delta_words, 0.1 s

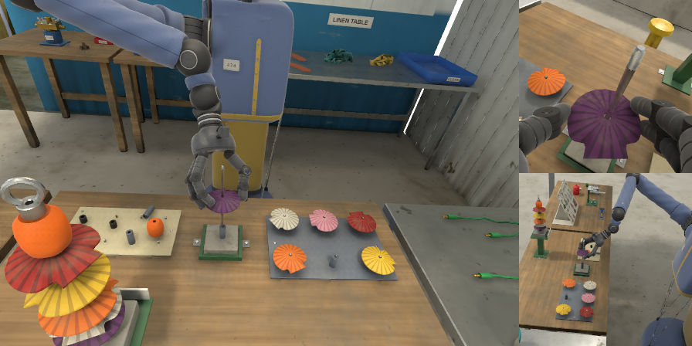R -47 480 535, 26 67 -70, -89 -12 -44, 75, tips 0 -52 177, 15 39 178, -15 52 178. Base. Camera 655, 5 60 80, 100 -9 0

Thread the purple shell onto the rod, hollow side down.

R down 48 tipaway 0 close 15t500507500i500500500m500490499 B500500500
